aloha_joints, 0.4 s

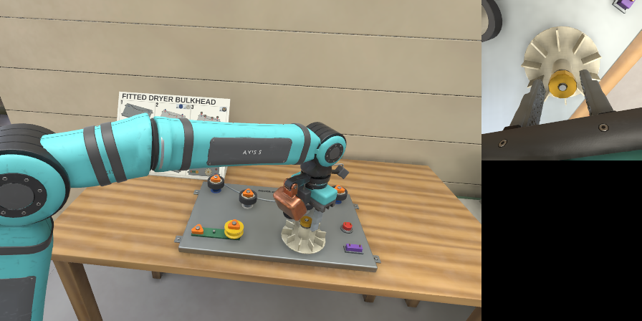R joints 40 13 86 0 80 167, 626 -468 87, 0 0 -100, -45 -89 0, 46. Camera 29 -547 595, 78 36 -50, 44 -90 4
[0.691, 0.235, 1.507, -0.003, 1.397, 2.919, 0.42]

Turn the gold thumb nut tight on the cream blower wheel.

[0.692, 0.235, 1.507, -0.003, 1.397, 2.427, 0.42]
